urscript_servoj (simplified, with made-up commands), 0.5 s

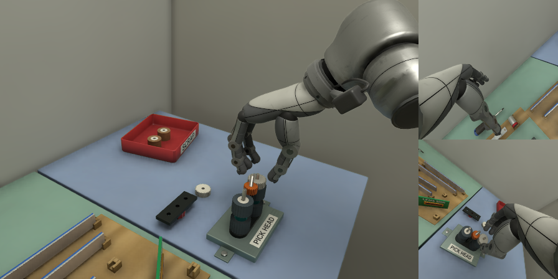R joints 7 52 -30 131 23 -72 43, 513 -287 951, 1 1 -100, 98 19 2, 30, tips 15 27 134, 25 74 136, 6 74 136, -11 68 131. L joints 42 38 -34 119 31 -100 55, 649 183 1101, 0 0 -100, -100 0 0, 104, tips 9 10 133, 25 -112 135, 6 -113 135, -11 -113 131. Torso joints 843. Base. Camera 302 77 1220, 58 -67 -48, -74 -67 5
right: servoj([0.1221, 0.9041, -0.5259, 2.2935, 0.4060, -1.2544, 0.7511])
right: rq_move(180)
right: set_thumb([0.015, 0.027, 0.134])
right: set_index([0.025, 0.074, 0.136])
right: set_middle([0.006, 0.074, 0.136])
right: set_ring([-0.011, 0.068, 0.131])
left: servoj([0.7403, 0.6577, -0.6007, 2.0701, 0.5334, -1.7395, 0.9620])
left: rq_move(0)
left: set_thumb([0.009, 0.010, 0.133])
left: set_index([0.025, -0.112, 0.135])
left: set_middle([0.006, -0.113, 0.135])
left: set_ring([-0.011, -0.113, 0.131])
set_torso([0.843])
set_base([0.000, 0.000, 0.0000])

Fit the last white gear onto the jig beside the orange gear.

right: servoj([0.3202, 0.9180, -0.5440, 2.1309, 0.6293, -1.1835, 0.5729])
right: rq_move(146)
right: set_thumb([0.013, 0.020, 0.134])
right: set_index([0.025, 0.081, 0.136])
right: set_middle([0.006, 0.081, 0.136])
right: set_ring([-0.011, 0.081, 0.131])
